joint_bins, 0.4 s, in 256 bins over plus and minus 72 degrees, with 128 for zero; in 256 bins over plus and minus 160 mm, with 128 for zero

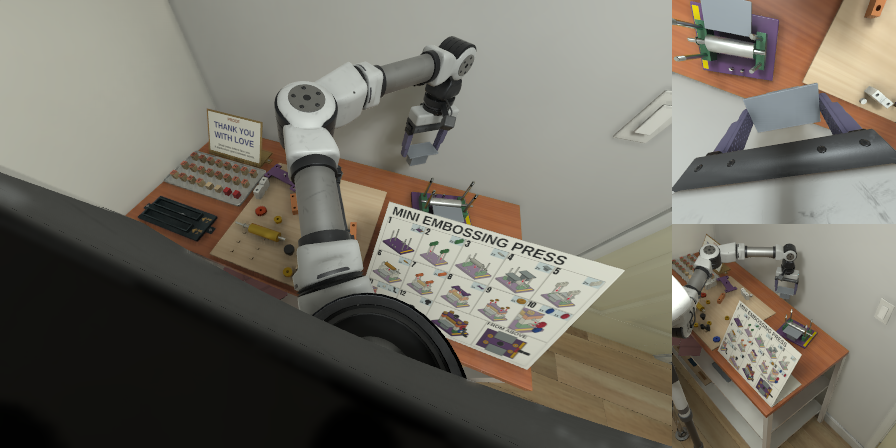R joints -40 105 94 78 75 90 106, 836 6 214, -1 0 -100, -60 80 1, 89. Torso joints 682. Base. Head 22 56. Camera 236 27 641, 52 21 -83, 37 -93 0

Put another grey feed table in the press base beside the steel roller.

152 121 132 105 133 128 150 183 128 128 128 128 128 128
